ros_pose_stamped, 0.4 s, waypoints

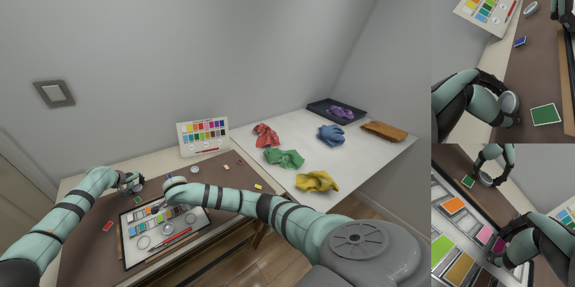R 509 -87 37, 0 -1 -100, 100 -2 0, 30, tips 13 17 105, 18 60 106, 4 60 105. L 635 27 34, 0 0 -100, -70 71 0, 44, tips 12 -10 105, 18 -67 105, 4 -67 106. Base. Camera 114 -44 627, 67 -41 -62, -49 -87 4
right_pose: {position: {x: 0.5094, y: -0.0871, z: 0.0374}, orientation: {x: 0.714, y: 0.701, z: -0.001, w: 0.003}}
right_gripper: {position: 0.0300}
right_thumb: {thumb_x: 0.0131, thumb_y: 0.0174, thumb_z: 0.1047}
right_index: {index_x: 0.0181, index_y: 0.0597, index_z: 0.1057}
right_middle: {middle_x: 0.0038, middle_y: 0.0604, middle_z: 0.1051}
left_pose: {position: {x: 0.6354, y: 0.0270, z: 0.0339}, orientation: {x: 0.381, y: -0.925, z: 0.001, w: 0.000}}
left_gripper: {position: 0.0437}
left_thumb: {thumb_x: 0.0123, thumb_y: -0.0104, thumb_z: 0.1048}
left_index: {index_x: 0.0177, index_y: -0.0668, index_z: 0.1055}
left_middle: {middle_x: 0.0035, middle_y: -0.0665, middle_z: 0.1057}
base: {forward: 0.0000, left: 0.0000, turn_left: 0.000}

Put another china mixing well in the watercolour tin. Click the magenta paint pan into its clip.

right_pose: {position: {x: 0.5090, y: -0.0877, z: 0.0495}, orientation: {x: 0.714, y: 0.701, z: -0.001, w: 0.003}}
right_gripper: {position: 0.0360}
right_thumb: {thumb_x: 0.0131, thumb_y: 0.0144, thumb_z: 0.1047}
right_index: {index_x: 0.0181, index_y: 0.0640, index_z: 0.1057}
right_middle: {middle_x: 0.0038, middle_y: 0.0626, middle_z: 0.1051}
left_pose: {position: {x: 0.6364, y: 0.0271, z: 0.0338}, orientation: {x: 0.381, y: -0.925, z: 0.001, w: 0.000}}
left_gripper: {position: 0.0225}
left_thumb: {thumb_x: 0.0134, thumb_y: -0.0216, thumb_z: 0.1038}
left_index: {index_x: 0.0177, index_y: -0.0574, index_z: 0.1045}
left_middle: {middle_x: 0.0036, middle_y: -0.0595, middle_z: 0.1047}
